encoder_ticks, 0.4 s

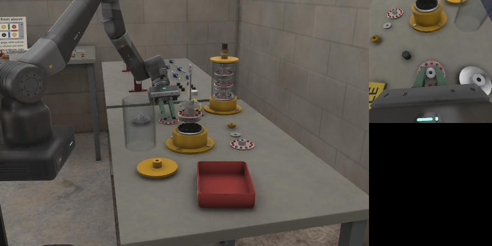R joints -50 58 86 -40 69 -32, 498 231 23, 22 -68 -70, -95 -31 0, 23. Torso joints 453. Base. Camera 527 -1110 475, 2 94 -34, 100 -2 0
1482,2713,3032,1588,2830,1685,23,453,0,0,2048

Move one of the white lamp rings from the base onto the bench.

1482,2713,3032,1588,2829,1684,34,453,0,0,2048
